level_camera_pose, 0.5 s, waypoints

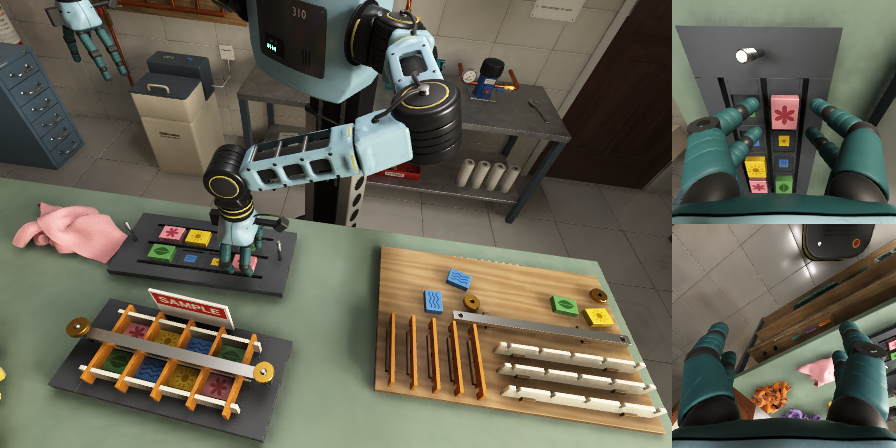R -526 404 820, 0 100 0, 79 0 -61, 112, tips 19 -66 131, 19 66 131, -19 66 131, -19 -66 131. L -143 589 421, -2 100 1, -11 0 -99, 52, tips 18 34 131, 19 -34 131, -19 -34 131, -19 34 131. Base. Camera 1500, 6 75 66, 100 -7 0
R369601455500600500579500439112t500500500i500500500m500500500r500500500 L464647355498600501489500401052t500500500i500500500m500500500r500500500 B500500500

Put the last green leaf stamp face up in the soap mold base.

L489628353499600500487500401054i500498500m500498500r500502500
